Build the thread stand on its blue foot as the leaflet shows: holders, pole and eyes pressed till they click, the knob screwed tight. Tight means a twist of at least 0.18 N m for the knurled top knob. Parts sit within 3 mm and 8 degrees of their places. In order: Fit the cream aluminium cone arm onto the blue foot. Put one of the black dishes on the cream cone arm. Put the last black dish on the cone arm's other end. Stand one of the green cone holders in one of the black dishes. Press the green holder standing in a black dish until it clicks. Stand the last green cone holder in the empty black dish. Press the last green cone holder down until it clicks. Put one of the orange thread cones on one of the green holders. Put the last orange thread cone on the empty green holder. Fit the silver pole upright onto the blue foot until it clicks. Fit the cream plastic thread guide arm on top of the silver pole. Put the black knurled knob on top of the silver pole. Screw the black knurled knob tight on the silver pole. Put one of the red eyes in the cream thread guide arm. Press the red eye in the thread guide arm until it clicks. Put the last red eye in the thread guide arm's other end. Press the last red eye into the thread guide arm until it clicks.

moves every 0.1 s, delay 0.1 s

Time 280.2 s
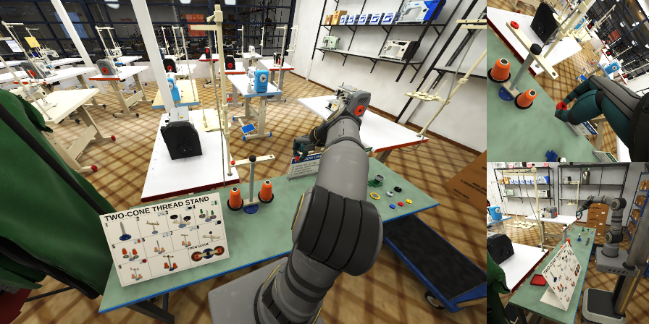C540 R547595375500600501463500593007t515525604i513551605m506537553e529549281

R454514542
R462513534
R471510526t500511497
R482506516
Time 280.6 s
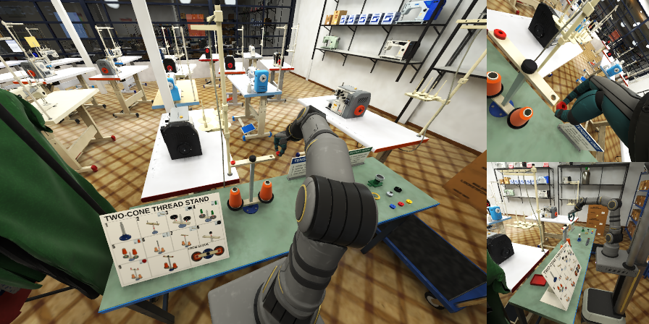C540 R533599387500600501463499593007t515525604i513551605m506537553e532551288

hold
hold
hold
hold
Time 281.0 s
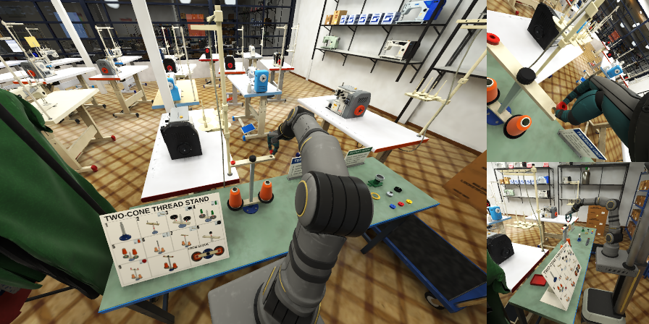C540 R530600390500600501463499593007t514525604i513551605m506537553e532551289

hold
hold
R501500500
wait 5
R500501500501500500500
R500503500
R500505500502500500500
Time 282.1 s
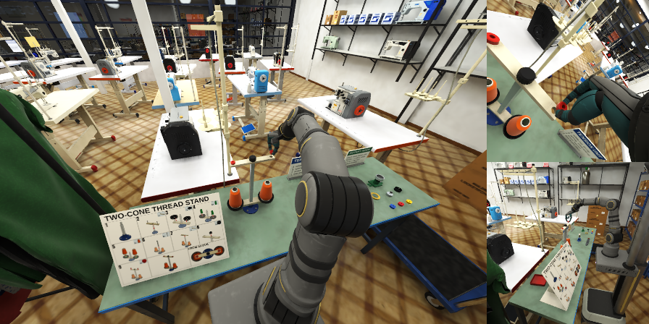C540 R530601390500600502463498593007t514525604i513551605m506537553e532551289

R500506500
R500507500
R500507500
R500507501
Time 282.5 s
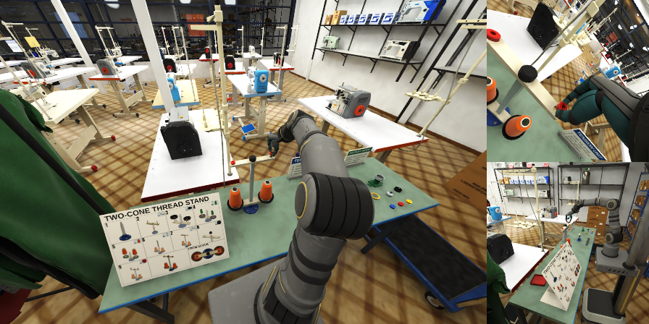C540 R530603390500600503463497593007t514525604i513551605m506537553e532551288

R500506501
R500506500
R500504500
Rt500511497i502488496
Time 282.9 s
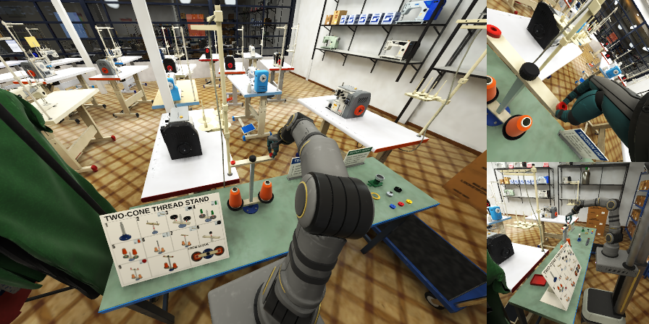C540 R530605390500600503463497593007t514525604i513551605m506537553e532551288

hold
hold
Rt500508498i501492498
Rt500502499i500498499
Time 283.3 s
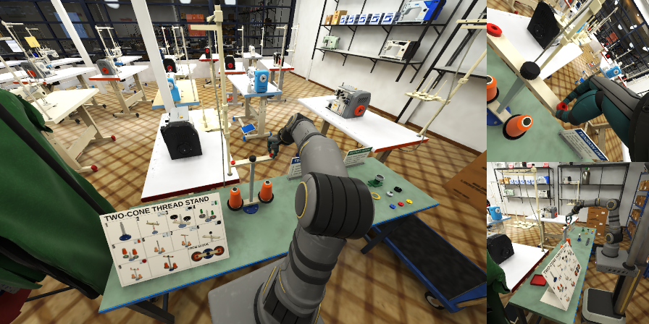C540 R530605390500600503463497593007t513525604i513551605m506537553e532551288

Rt501499500i500501500
Rt501499500i500501500
Rt501498500i500502500
Rt500498500i500502500
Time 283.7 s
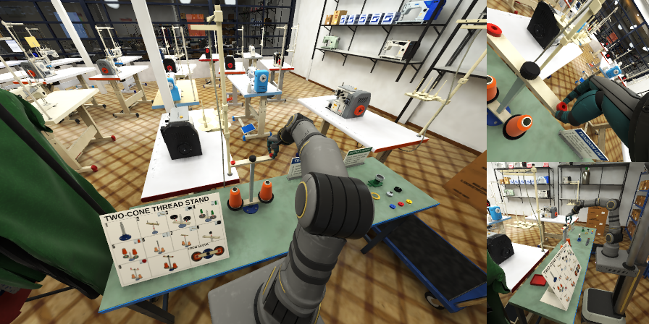C540 R530605390500600503463497593010t513523604i513553605m506537553e532551288

Rt500495500i500506500m500500502
Rt500497500i500505500
Rm500499506
Rm500499506
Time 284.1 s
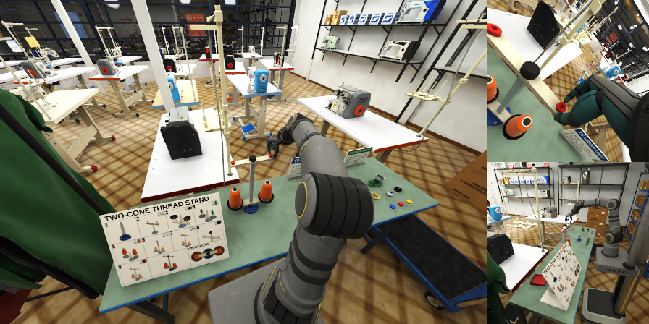C540 R530605390500600503463497593016t513519604i513559605m506537556e532551288

R500499501m499500506
R500497501
R500494501
R500492500m500500501
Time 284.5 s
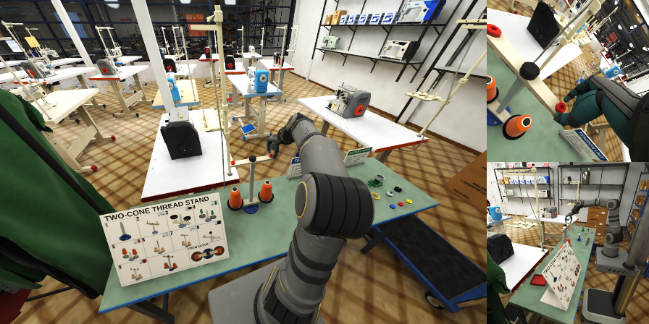C540 R530604390500600503463497593016t513519604i513559605m505537561e532551288

R500491500
R500493500
hold
hold
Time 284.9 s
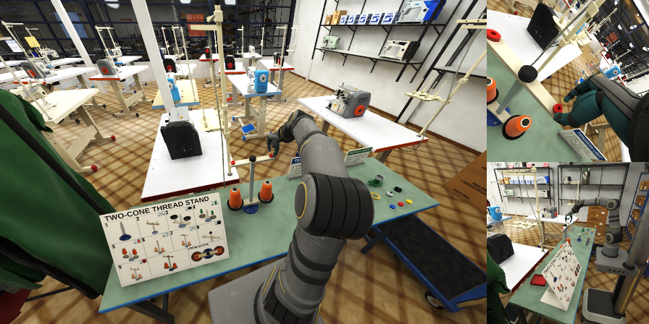C540 R530602390500600503463497593016t513519604i513559605m505537562e532551288

hold
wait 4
Rt500505500i500495500
hold
Ri500495500
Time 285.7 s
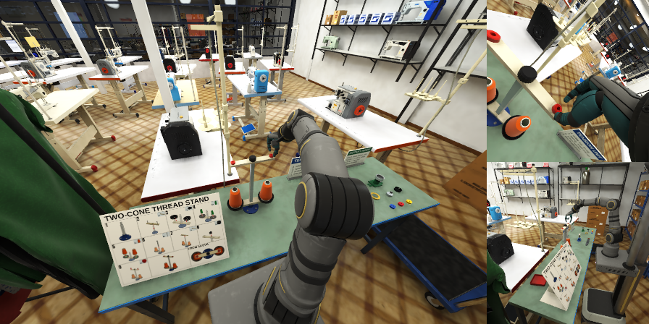C540 R530602390500600503463497593011t513522604i513556606m505537562e532551288

Rt499504500i500494500
Rt499503500i500494500
Rt499503500i500494500
Rt500504500i501494500
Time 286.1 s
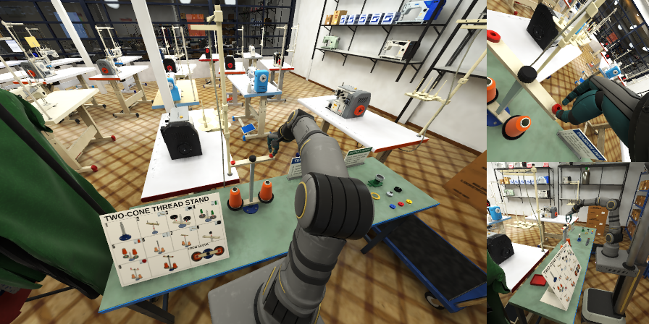C540 R530602390500600503463497593004t512526604i513550606m505537562e532551288

Rt500504500i501494500
Rt500504500i501494499
Rt500504500
Rt500504500
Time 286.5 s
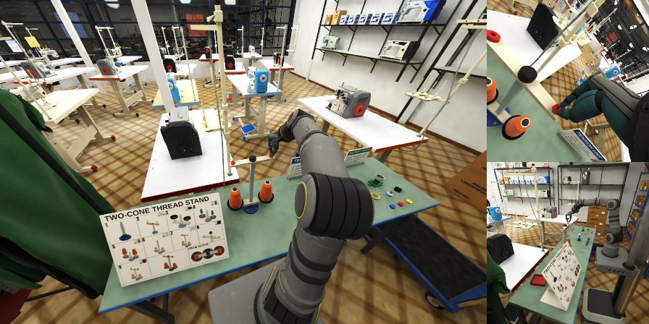C540 R530602390500600503463497593000t513530604i514543605m505537562e532551288

Rt500504500i500499500
R500500501t500505500
Rt500502500i500499500
Rt501507498i501494498m500500499
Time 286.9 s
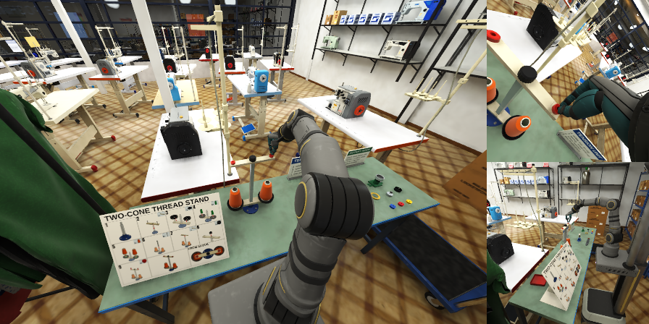C540 R530602390500600503463497593000t513534605i514543606m505537562e532551288

Ri501493498m500500497
R500501501t501505498i501494498
Rm500500497
R500502500m500500498
R500503500i501496499
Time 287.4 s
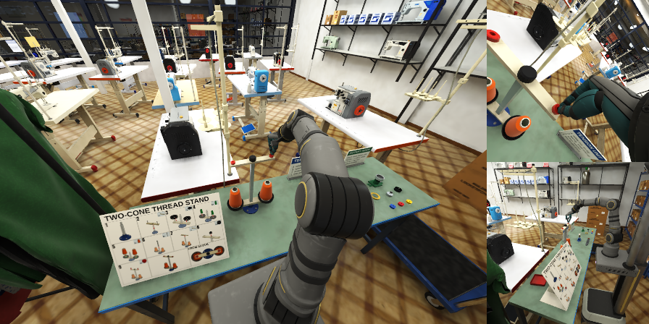C540 R530602390500600503463497593000t513533605i514541605m505537558e532551288

R501504500t500505499i500498500
R501505501m500500501e504501500
R501505501t500506498i500497499m500500501
R500506501i501496499m500500499
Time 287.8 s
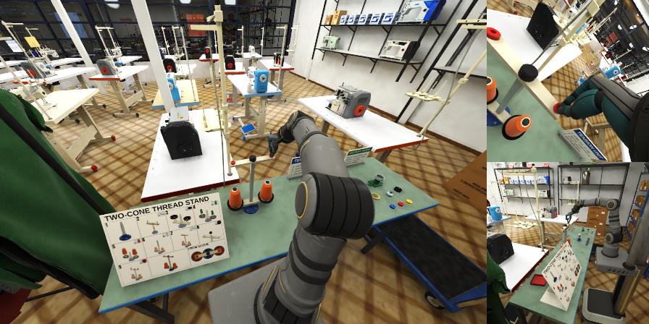C540 R530603390500600503463497593000t512533605i514542605m505537559e532551288

R500507501t501509497i501493497m500500499
hold
hold
Rt501510497
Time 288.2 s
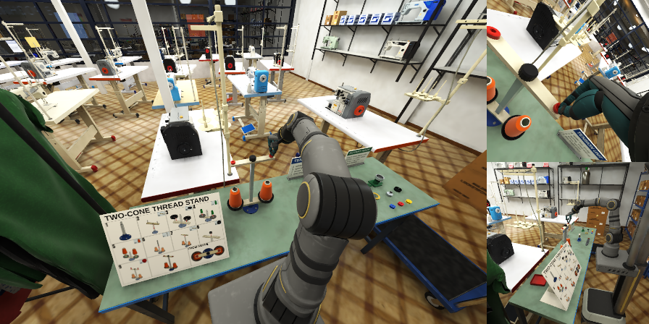C540 R530603391500600504463496593000t512533605i514541605m505537558e533551289

hold
hold
R500498501t501506498i500497499m500500501
R500490499t501490502i499513503m500500502
R504480490t501471501i498532502m500500504
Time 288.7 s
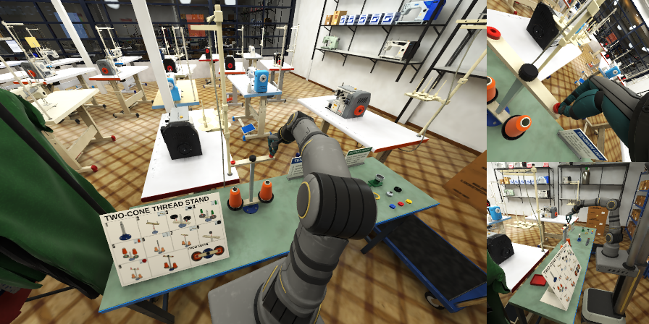C540 R530603390500600503463497593000t512533605i514544606m505537558e533551288

R508473478t501465500i498536500m500500504
R514471463i500527498m500500502
R517472453m500500501
R519475449
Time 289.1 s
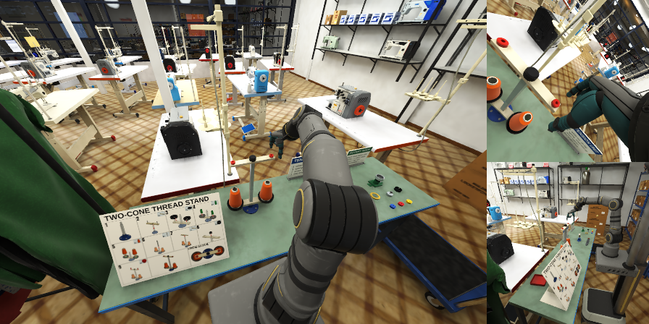C540 R533594381500600504463497593045t513500605i513579606m505537562e527549280

R518477451
R515482459
R512486468
R508491480
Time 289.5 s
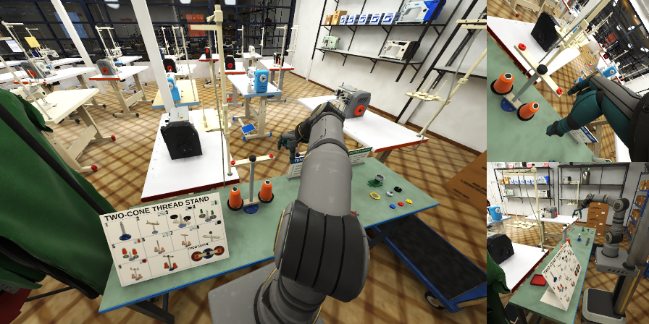C540 R539588367500600504463496593048t513498605i513580606m505537562e520549271

hold
hold
hold
hold
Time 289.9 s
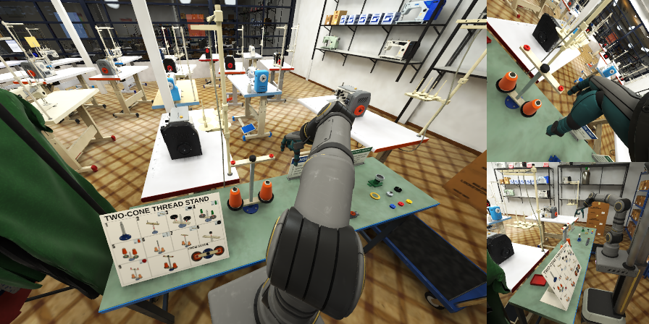C540 R540587365500600503463497593048t513498605i513580606m505537562e518549270

hold
hold
hold
hold
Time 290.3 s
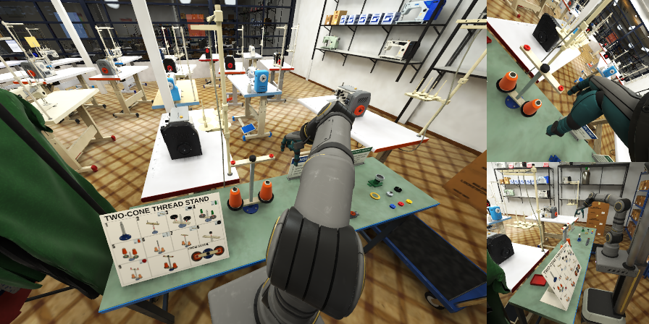C540 R540587365500600503463497593048t513498605i513580606m505537562e518549270

hold
hold
hold
hold
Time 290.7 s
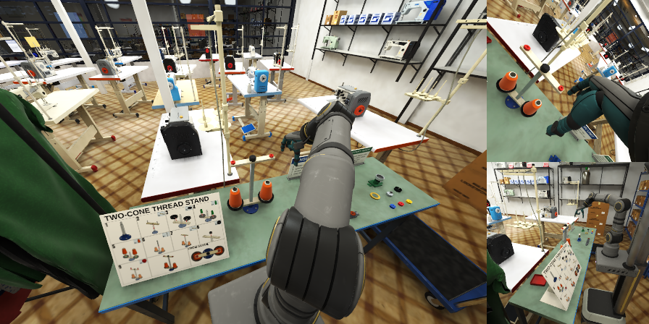C540 R540587365500600503463497593048t513498605i513580606m505537562e518549270

done
